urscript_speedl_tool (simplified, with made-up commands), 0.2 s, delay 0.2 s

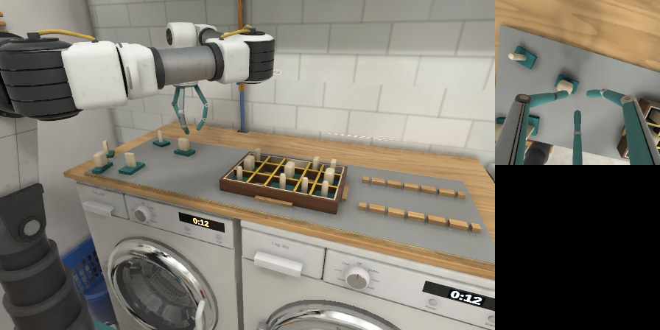R -204 314 968, 0 100 -1, 80 0 -60, 44, tips 0 -28 199, 25 14 199, -25 14 199. Base. Camera 427, -1 43 90, 100 2 0

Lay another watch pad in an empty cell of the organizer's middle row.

speedl(in_tool([0.001, -0.007, 0.009, 0.00, 0.00, -0.02]), a=5)
rq_move(191)
set_thumb([0.000, 0.000, 0.000])
set_index([0.000, 0.000, 0.000])
set_middle([0.000, 0.000, 0.000])
set_base([0.000, 0.000, 0.00])
